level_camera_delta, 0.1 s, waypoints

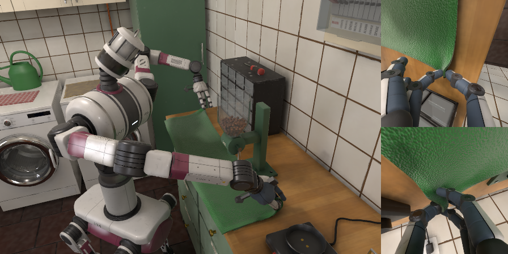R 258 714 728, 60 74 30, -17 -24 95, 0, tips 0 -4 145, 23 -6 143, 0 13 149, -23 -6 143. L 37 714 1510, 15 90 -41, -23 44 87, 2, tips 0 11 144, 23 -78 145, 0 -10 147, -23 -78 145. Camera 1640, -3 49 87, 100 6 0

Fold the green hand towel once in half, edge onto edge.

R506503503500499500500t500514492i500500500m500485494r500500500 L509504503506500501498t500495498i500501500m500510496r500501500
